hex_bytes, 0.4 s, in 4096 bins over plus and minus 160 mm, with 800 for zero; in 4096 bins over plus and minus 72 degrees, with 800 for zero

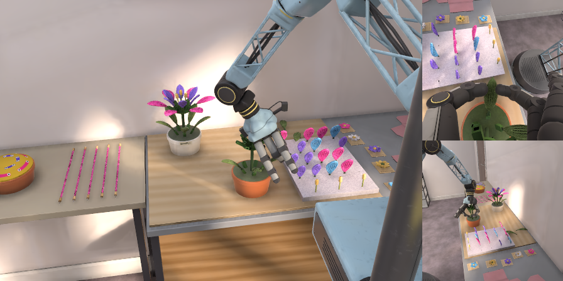R 206 715 1103, 59 81 -8, -12 -2 -99, 13, tips 0 -21 158, 30 116 164, 0 15 160, -30 115 164. Camera 864, -2 51 86, 100 3 0

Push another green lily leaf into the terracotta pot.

7CE80080C800800800EE0800800800800800800800800800800800800
